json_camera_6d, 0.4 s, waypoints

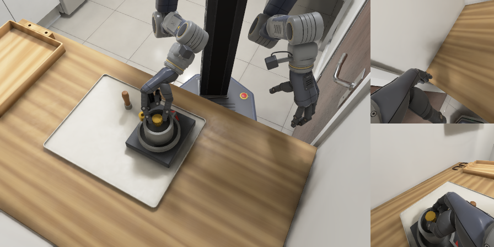R -76 -17 833, 8 97 22, -99 10 -5, 10, tips 12 31 123, 16 67 126, 7 45 63, -10 43 56, -22 42 51. L 284 -48 862, -18 35 92, -51 -83 22, 96, tips 15 11 123, 21 -104 125, 4 -104 126, -13 -105 122, -28 -103 103. Base. Camera 834, 1 -50 -87
{"right": {"position": [-0.076, -0.017, 0.833], "rotation": [0.071, 0.214, -0.974, -0.994, 0.097, -0.051], "gripper": 0.010, "thumb": [0.012, 0.031, 0.123], "index": [0.016, 0.067, 0.126], "middle": [0.007, 0.045, 0.063], "ring": [-0.010, 0.043, 0.056], "little": [-0.022, 0.042, 0.051]}, "left": {"position": [0.284, -0.048, 0.862], "rotation": [-0.841, 0.428, -0.330, -0.509, -0.834, 0.215], "gripper": 0.096, "thumb": [0.015, 0.011, 0.123], "index": [0.021, -0.104, 0.125], "middle": [0.004, -0.104, 0.126], "ring": [-0.013, -0.105, 0.122], "little": [-0.028, -0.103, 0.103]}, "base": [0.000, 0.000, 0.000]}

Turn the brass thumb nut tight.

{"right": {"position": [-0.077, -0.016, 0.834], "rotation": [-0.041, 0.226, -0.973, -0.998, -0.053, 0.030], "gripper": 0.000, "thumb": [0.024, 0.069, 0.104], "index": [0.024, 0.026, 0.104], "middle": [0.007, 0.045, 0.063], "ring": [-0.011, 0.043, 0.056], "little": [-0.022, 0.042, 0.051]}, "left": {"position": [0.284, -0.048, 0.862], "rotation": [-0.841, 0.429, -0.329, -0.509, -0.833, 0.216], "gripper": 0.096, "thumb": [0.015, 0.010, 0.124], "index": [0.021, -0.104, 0.125], "middle": [0.004, -0.104, 0.126], "ring": [-0.013, -0.104, 0.122], "little": [-0.028, -0.103, 0.103]}, "base": [0.000, 0.000, 0.000]}
